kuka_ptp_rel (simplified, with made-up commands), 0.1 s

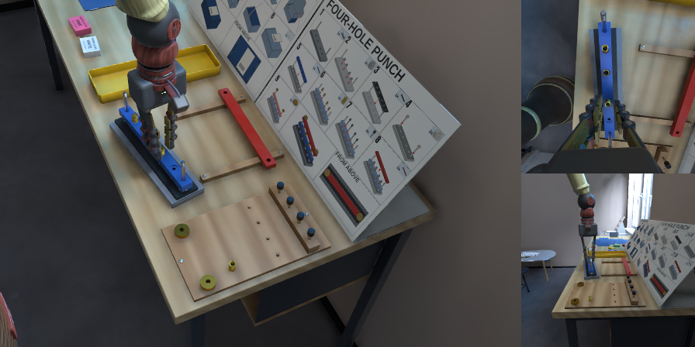R joints -30 43 39 74 0 24 -66, 543 298 76, 0 0 -100, 100 10 0, 22. Torso joints 404. Camera 264 -408 869, 39 52 -76, 85 -51 9

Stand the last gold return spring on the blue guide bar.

PTP_REL {A1 0.71, A2 -2.07, A3 0.08, A4 1.57, A5 -0.03, A6 0.56, A7 0.31}
